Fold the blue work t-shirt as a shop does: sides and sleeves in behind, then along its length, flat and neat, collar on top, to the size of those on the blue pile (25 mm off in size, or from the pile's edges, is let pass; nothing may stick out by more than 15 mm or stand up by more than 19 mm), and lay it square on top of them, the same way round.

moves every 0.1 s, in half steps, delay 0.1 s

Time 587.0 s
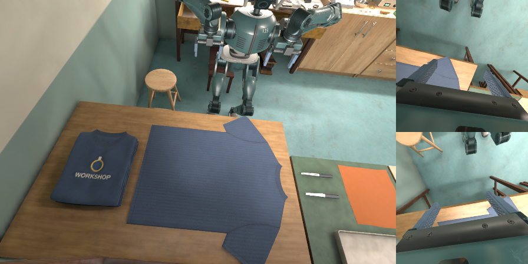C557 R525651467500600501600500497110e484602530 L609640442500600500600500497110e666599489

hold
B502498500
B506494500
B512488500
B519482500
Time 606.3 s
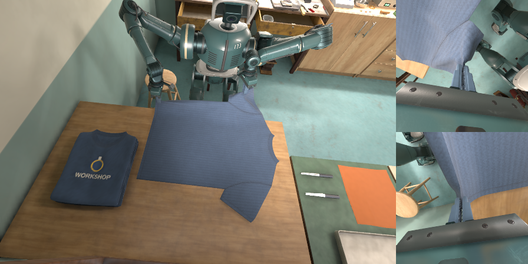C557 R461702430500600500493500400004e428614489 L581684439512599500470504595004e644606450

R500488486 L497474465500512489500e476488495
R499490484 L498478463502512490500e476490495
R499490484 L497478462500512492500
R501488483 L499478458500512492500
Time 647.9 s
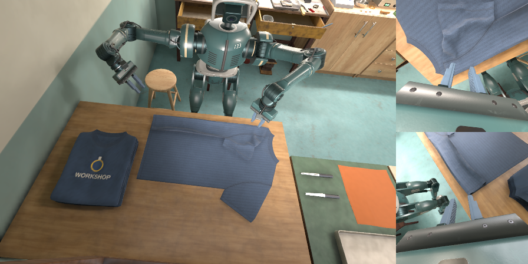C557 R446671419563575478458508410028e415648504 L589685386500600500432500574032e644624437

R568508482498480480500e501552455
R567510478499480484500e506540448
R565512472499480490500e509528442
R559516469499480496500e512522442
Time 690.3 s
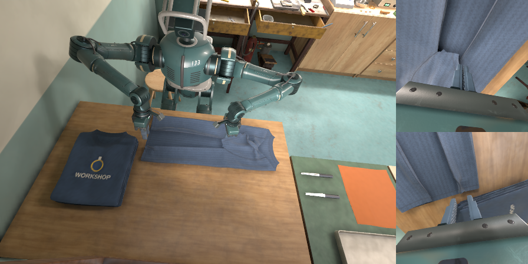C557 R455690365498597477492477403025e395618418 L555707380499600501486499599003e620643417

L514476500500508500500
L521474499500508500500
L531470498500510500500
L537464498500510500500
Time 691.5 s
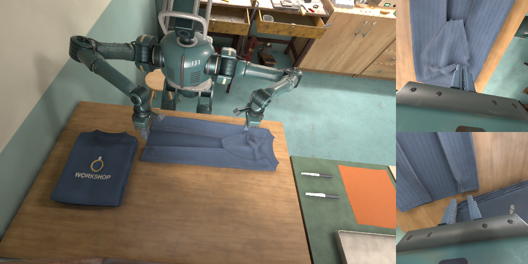C557 R455690365498597477492477403025e395618418 L575687380499600500503500600003e627648431

hold
hold
L505508490500490500528
L510516482500480500500
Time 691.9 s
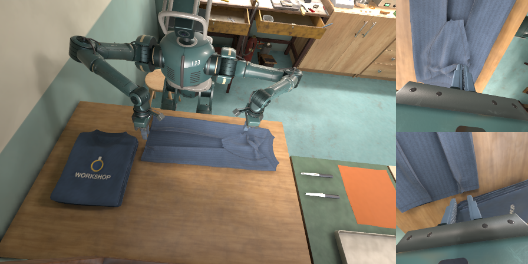C557 R455690365498597477492477403025e395618418 L575687379499600500502500600003e627647431

L512522481500476500500
L512522481499476499500
L509520480499476499500
L509520483500476500500
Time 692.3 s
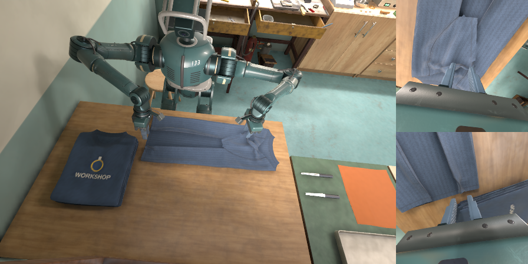C557 R455690365498597477493477403025e395618418 L578692375500600500484500599031e627648430

L508522485500476500500
L507522488500476500500
L506522489499476499500e499494499
L504522493499476499500
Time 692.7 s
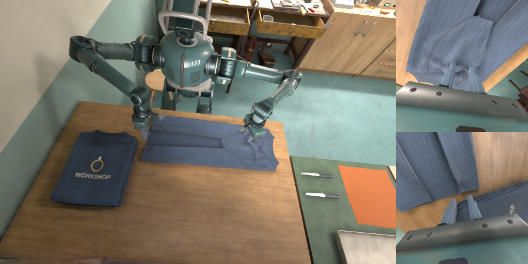C557 R455690365498597477493477403025e395618418 L579697372500600501466499594031e626648429

L503520494500476500500
L503524497500476500500
L503526497
L501526499500496500500
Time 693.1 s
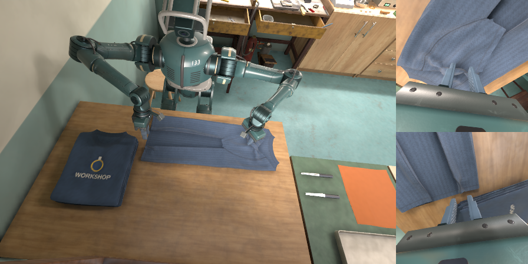C557 R455690365498597477492477403025e395618418 L580702371501600500451500587031e626648429

L500528500
L500528500
L501522501
L501516501
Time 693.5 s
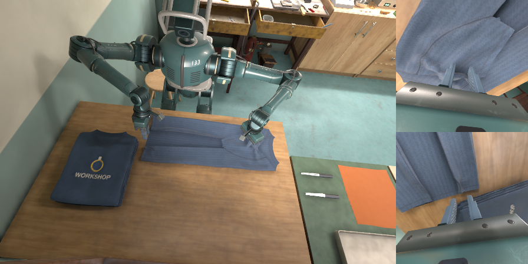C557 R455690365498597477493477403025e395618418 L580708371500600500450500587031e626649429

L503508500
L504502502
L510500505
L514500506
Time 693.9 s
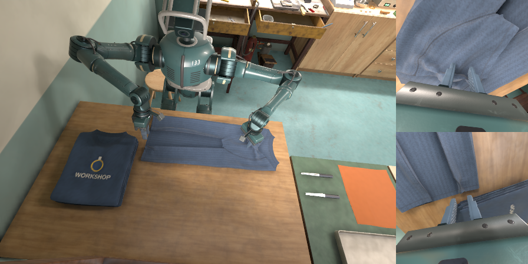C557 R455690365498597477492477403025e395618418 L581709371501600500450500587031e626650429

L515498508
L517498509
L518500510
L521500511
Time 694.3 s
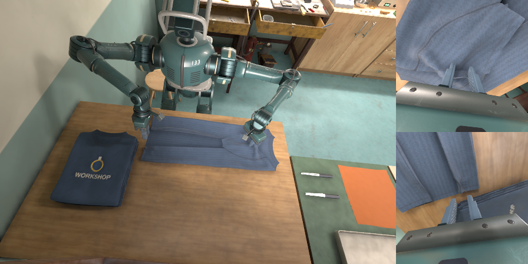C557 R455690365498597477492477403025e395618418 L584709373500600500450500587030e628651433

L521500511
L521500511
L519500512
L518500510
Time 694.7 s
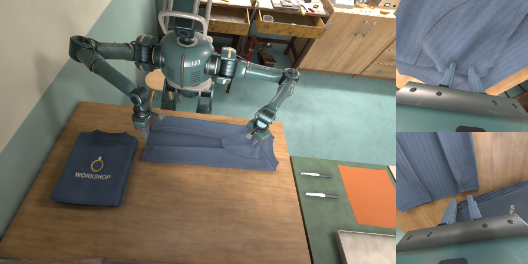C557 R455690365498597477492477403025e395618418 L589709375500600500450500587031e629654437

L515500508
L514498506
L512494507
L510490507
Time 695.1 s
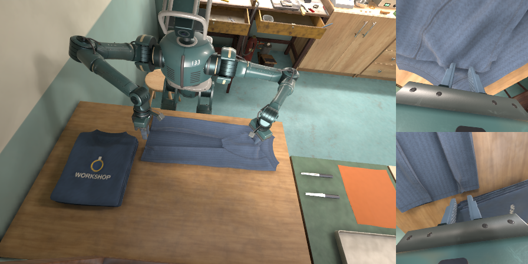C557 R455690365498597477492477403025e395618418 L592709377500600500450500587031e630655441

L507482504
L506478503
L499476501500504500500
L490474501500510500500
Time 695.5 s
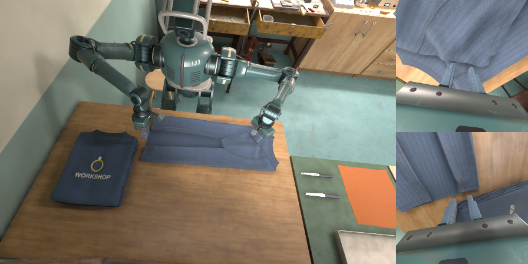C557 R455690365498597477492477403025e395618418 L594705378500600500450500587031e630656443

L482472501500514500500
L475472499500514500500
L465470500500512500500
L456468500500512500500
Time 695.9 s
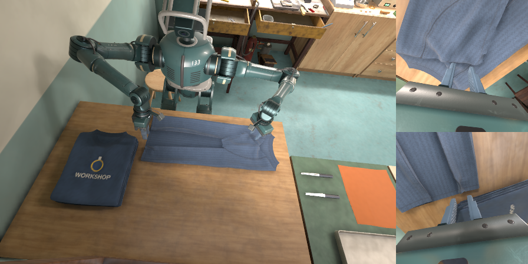C557 R455690365498597477492477403025e395618418 L590699378500600500458500591031e630655440

L448468500500514500500
L439464499500514500500
L434462499500512500500e482462451
L427460498500512500500e478454447
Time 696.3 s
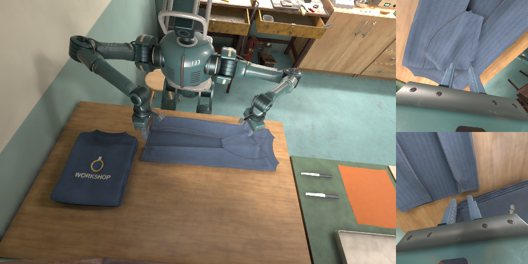C557 R455690365498597477492477403025e395618418 L579692378501600500467500595031e628650433

L418458497500514500500e471448442
L421460497501512501500e466452444
L449476498501508501500e476466465
L483492499e492490488
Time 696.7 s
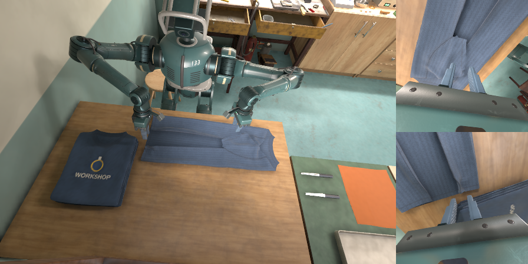C557 R455690365498597477493477403025e395618418 L561682377501600500477500597031e621639421

hold
hold
R500500497501504499507 L483500505500496500500
R500500492501510499500 L463500510500492500500
